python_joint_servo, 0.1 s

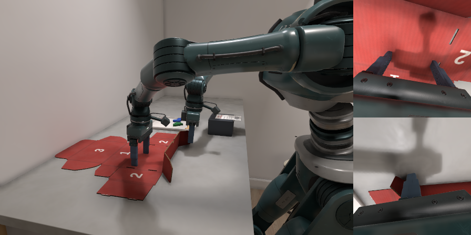R joints 83 34 -107 113 71 -72 74, 389 -103 36, 8 1 -100, -16 99 0, 0. L joints 85 10 -114 65 94 -64 57, 537 48 15, 4 0 -100, -1 100 0, 92. Torso joints 420. Base. Camera 223 740 362, 25 -93 -27, -97 -26 0
right.servo_j([1.442, 0.589, -1.871, 1.967, 1.239, -1.252, 1.294])
right.gripper.move(0.000)
left.servo_j([1.491, 0.167, -1.987, 1.141, 1.644, -1.124, 0.993])
left.gripper.move(0.092)
torso.move(0.420)
base.move(0.000, 0.000, 0.000)

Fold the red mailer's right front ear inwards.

right.servo_j([1.405, 0.597, -1.865, 1.929, 1.232, -1.237, 1.386])
right.gripper.move(0.001)
left.servo_j([1.456, 0.162, -1.997, 1.122, 1.639, -1.098, 0.976])
